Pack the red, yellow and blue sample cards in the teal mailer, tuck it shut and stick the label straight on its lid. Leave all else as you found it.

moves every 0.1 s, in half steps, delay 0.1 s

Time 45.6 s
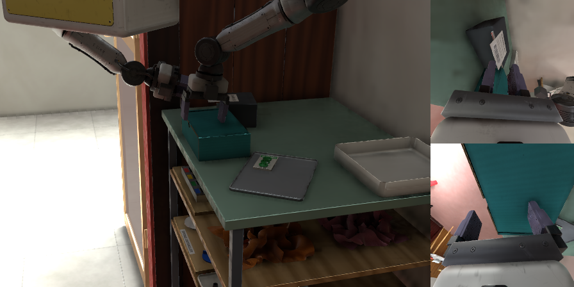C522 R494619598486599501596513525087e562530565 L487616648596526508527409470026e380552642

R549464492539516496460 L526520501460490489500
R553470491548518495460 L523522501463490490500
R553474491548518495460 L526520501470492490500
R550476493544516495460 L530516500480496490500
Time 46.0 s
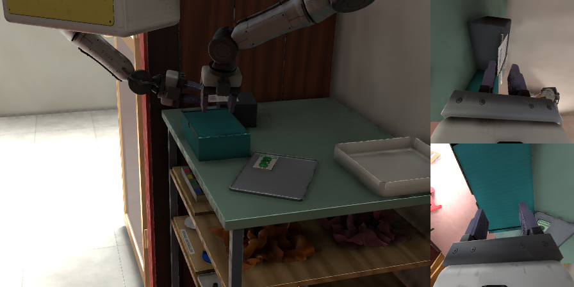C522 R505612596492594534599503515051e574530550 L493621648598520508521402497026e388555641

R538482494533512498460 L534512502490498490500
R523488498522508499460 L532508504497498490474
R510494500509504499467 L520504503
hold
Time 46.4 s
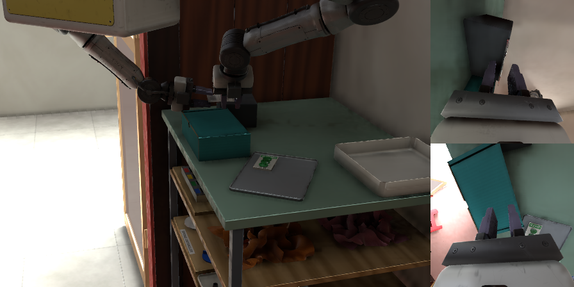C522 R511609595496587550600500508015e579533540 L499622649599514508514401501026e396559639

hold
hold
hold
hold
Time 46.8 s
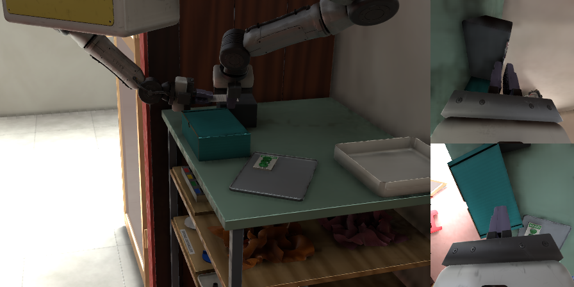C522 R511609595496587549600500508000e579533540 L499622649599514508514401501001e396559639

hold
hold
hold
L497490500501500504500
L494474499500500507500
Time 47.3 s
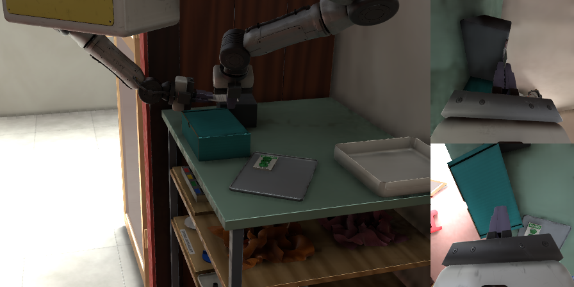C522 R511609595496587549600500508000e579533540 L499621649599515508514401501000e395558640

L491460491499498508500
L489460478499498508500
L491470450499496508500e457506492
L491484427499492506500e461522481
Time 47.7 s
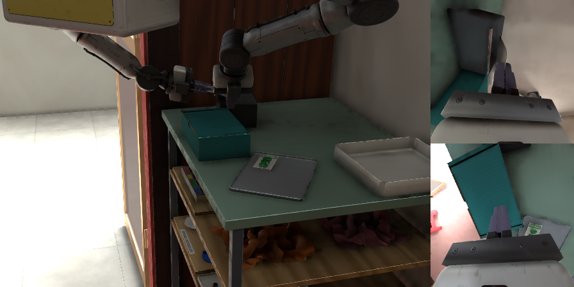C522 R511609595496587550600500508000e579533540 L497613644597521510521402502000e386556640

L490494408501490504500e476526480
L490498401501490504500e492522486
L490498401500490503500e503520488
L491498400500490503500e511524485
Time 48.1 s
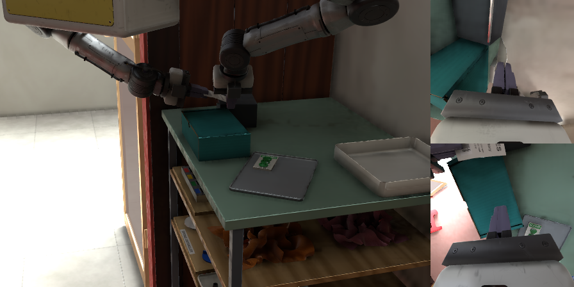C522 R511609595496587549600500508000e579533540 L495612623596524517523403504000e383561637

L491498403500490503500e515528479
L491500413500490503500e515532477
L493500436500492503500e513528481
L498500460e509518486
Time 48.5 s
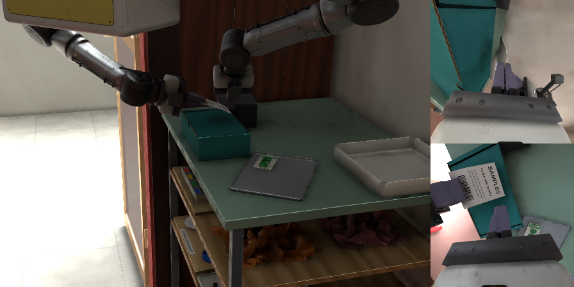C522 R511610595496587549600500508000e579533540 L493612604593526524525403507000e386567633

L500500483e504508492
L499500496e500502497
hold
hold
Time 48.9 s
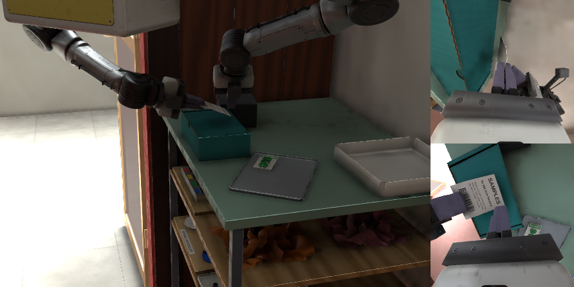C522 R511609595496587549600500508000e579533540 L493612602593526524525403507000e386568632

hold
hold
L500500500
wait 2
L502510499
R500502503 L502522499
R498508511 L502530499
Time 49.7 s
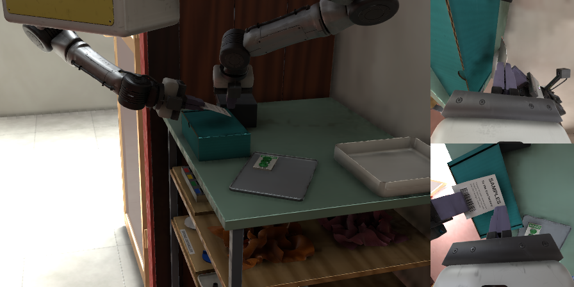C522 R511610595496587549600500508000e579533540 L493614602593526524525403506000e387569631

R493516525 L500534500
R489526543 L500532500
R488534555 L502526499e508508494
R489538550 L502514499
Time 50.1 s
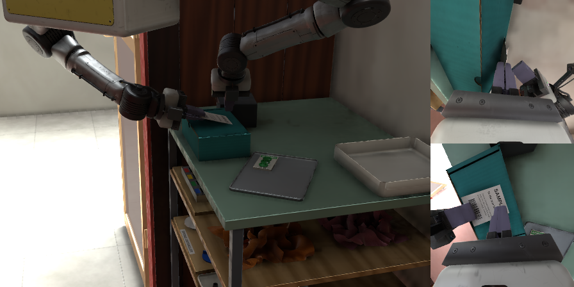C522 R509615604496587549600500508000e574536546 L494621602593526524525403507000e388572628

R492538536
R494536522
R495532514
R499518506
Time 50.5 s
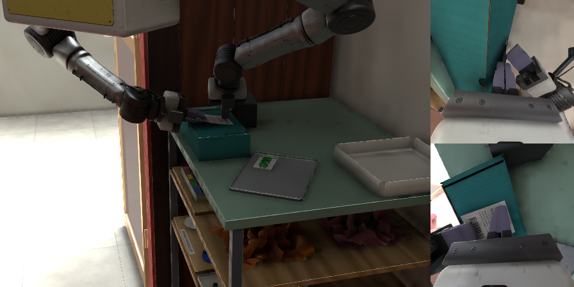C522 R508623609496587549600500508000e570541551 L494621602593526524525403507000e388572628

L500500500500502500500
hold
hold
L500500500500500500512
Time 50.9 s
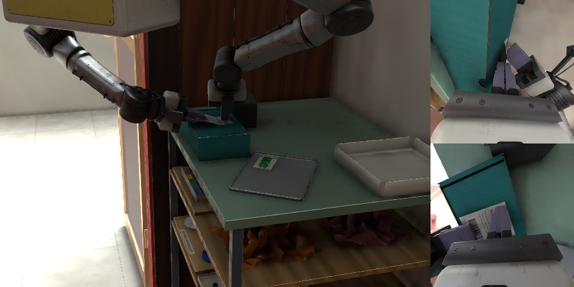C522 R508623610496587549600500508000e570541551 L494621602593526524525403507000e388572628

hold
hold
hold
hold
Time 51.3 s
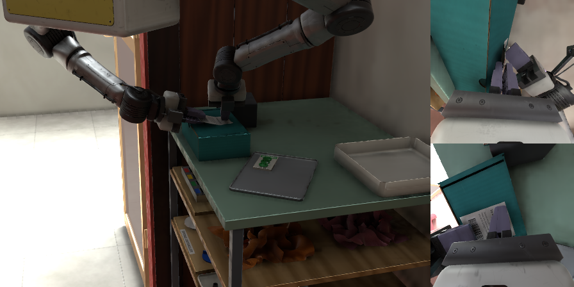C522 R508623610496587549600500508000e570541551 L494621602594526524525403507012e388572628

hold
L497500500
L489498495
L475494493
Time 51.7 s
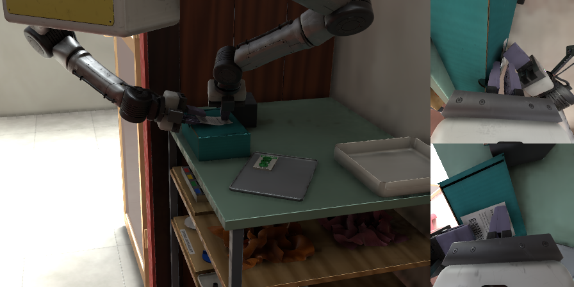C522 R508623610496587549600500508000e570541551 L493621601594526524525403507012e387572628

L457488489
L446488487
L449500488500498500500
L461518491
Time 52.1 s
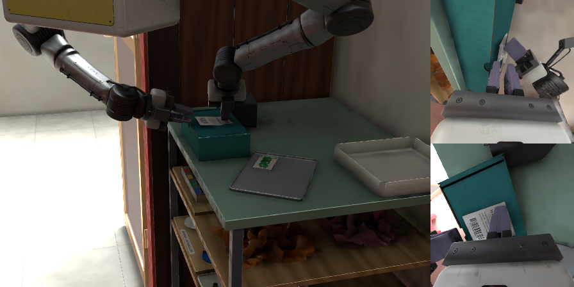C522 R508623610496587549600500508000e570541551 L483620599593526525525404507012e378571628

L482536496e496510488
L501546502e516516488
L515540504
R498508501 L518530504
